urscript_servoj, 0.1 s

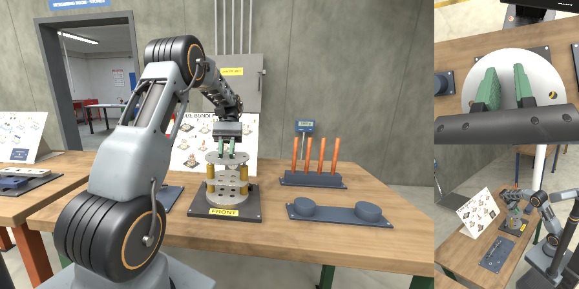R joints -7 31 84 -10 106 -13, 451 18 188, -63 -24 -74, -36 93 0, 22. Torso joints 484. Base. Camera -77 -261 392, 83 49 -28, 50 -86 -1
servoj([-0.1239, 0.5427, 1.4665, -0.1719, 1.8501, -0.2326])
rq_move(195)
set_torso([0.484])
set_base([0.000, 0.000, 0.0000])

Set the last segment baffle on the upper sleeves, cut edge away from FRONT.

servoj([-0.1238, 0.5579, 1.4696, -0.1713, 1.8451, -0.2325])
rq_move(255)
set_base([0.000, 0.000, 0.0003])
